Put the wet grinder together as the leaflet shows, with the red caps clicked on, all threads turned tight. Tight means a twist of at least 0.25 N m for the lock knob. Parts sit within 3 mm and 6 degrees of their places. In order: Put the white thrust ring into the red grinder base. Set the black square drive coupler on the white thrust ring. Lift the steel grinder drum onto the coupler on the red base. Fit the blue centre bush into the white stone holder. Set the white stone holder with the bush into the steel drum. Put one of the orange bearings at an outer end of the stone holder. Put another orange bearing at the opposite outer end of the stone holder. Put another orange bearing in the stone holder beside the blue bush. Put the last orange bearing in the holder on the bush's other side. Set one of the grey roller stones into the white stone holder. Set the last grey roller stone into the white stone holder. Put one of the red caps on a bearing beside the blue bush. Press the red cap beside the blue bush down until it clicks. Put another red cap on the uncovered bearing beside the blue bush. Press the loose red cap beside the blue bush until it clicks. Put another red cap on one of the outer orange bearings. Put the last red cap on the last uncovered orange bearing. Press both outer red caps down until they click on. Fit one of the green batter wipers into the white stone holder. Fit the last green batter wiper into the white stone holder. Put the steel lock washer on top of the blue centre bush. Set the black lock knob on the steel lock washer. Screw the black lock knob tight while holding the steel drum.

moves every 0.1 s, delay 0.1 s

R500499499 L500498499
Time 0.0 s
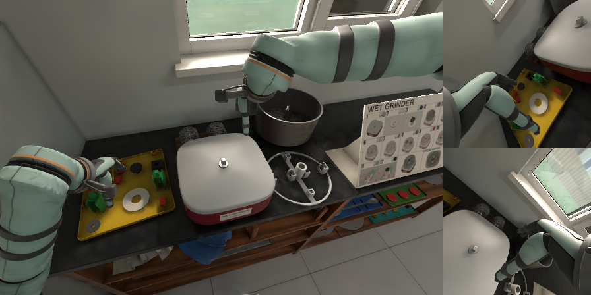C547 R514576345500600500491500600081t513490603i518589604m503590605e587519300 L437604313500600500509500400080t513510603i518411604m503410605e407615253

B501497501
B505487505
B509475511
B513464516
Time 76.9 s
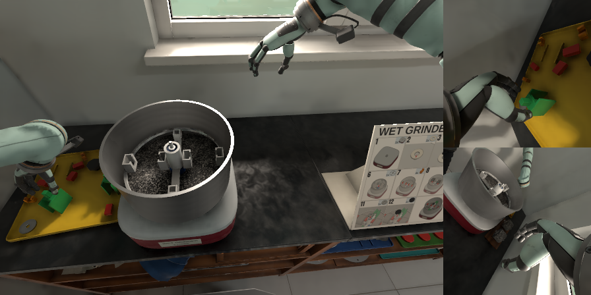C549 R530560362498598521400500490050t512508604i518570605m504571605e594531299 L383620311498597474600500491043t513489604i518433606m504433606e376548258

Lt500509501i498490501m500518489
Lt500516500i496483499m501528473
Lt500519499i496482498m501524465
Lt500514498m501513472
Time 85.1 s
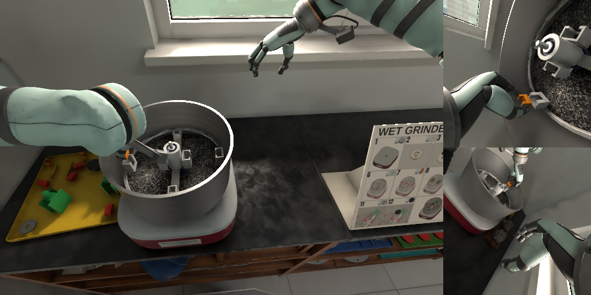C549 R530560362498598521400500490050t512508604i518570605m504571605e594531299 L448583316458591496509500400011t513478604i513445605m506463555e395536280

hold
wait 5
L499503499501499500500
L498508499501497500500
L498509499
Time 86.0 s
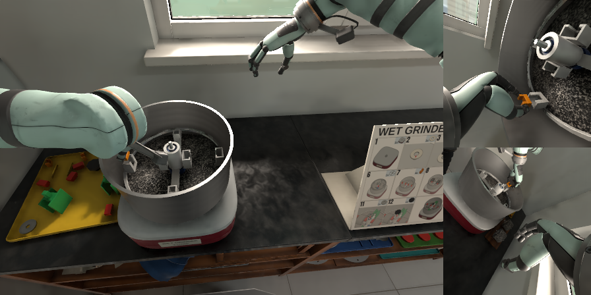C549 R530560362498598521400500490050t512508604i518570605m504571605e594531299 L448585317458591496510500401011t513478604i513445605m506463555e395537281

L499507499
L500504499
L500501499
hold
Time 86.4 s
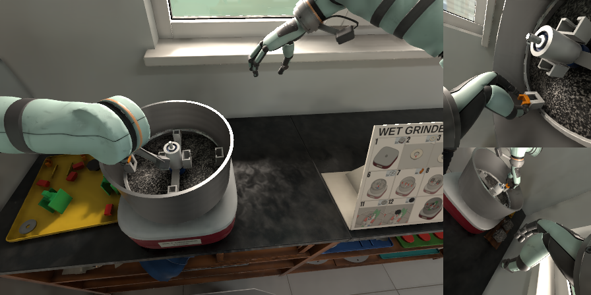C549 R530560362498598521400500490050t512508604i518570605m504571605e594531299 L447588317458591495512500401011t513478604i513445605m506463555e395539281

hold
L500500499t500497499i500503499m500500501
L500501499t500499500i500501500
L500501498t500501500i500499500m500500499
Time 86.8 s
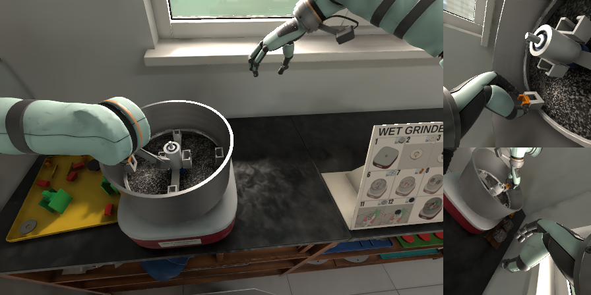C549 R530560362498598521400500490050t512508604i518570605m504571605e594531299 L447588317458591495512500401011t513478604i513445605m506463555e395539281

Lt500501500i500499500m500500499
Lt500502500i500498500
L500496499t500503500i500497500
L500485499t500504500i500496500
